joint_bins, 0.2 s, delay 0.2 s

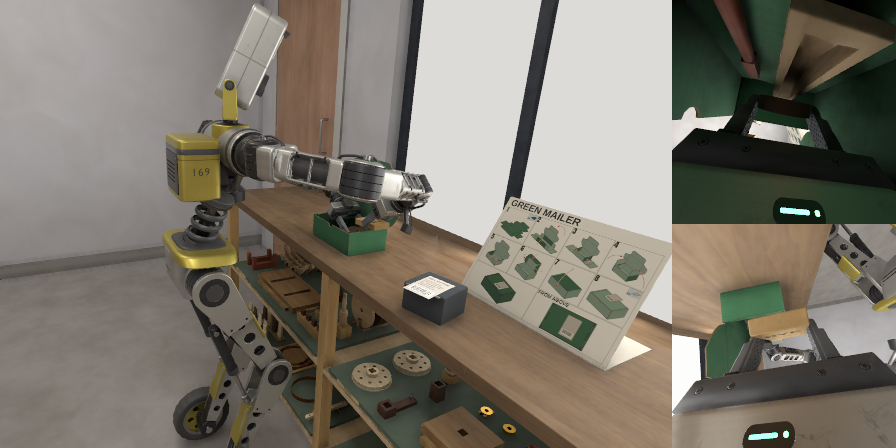R joints 93 74 -105 101 139 -65 96, 400 -237 959, -5 76 -65, -100 -7 0, 59. L joints 62 29 -82 81 118 -42 114, 479 -34 856, 0 -84 -54, 100 0 0, 67. Torso joints 398. Base. Camera -369 -1216 1330, 52 80 -30, 85 -53 6

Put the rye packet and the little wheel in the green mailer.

128 128 128 128 128 128 128 127 127 128 128 127 128 128 127 147 128 128 128 128
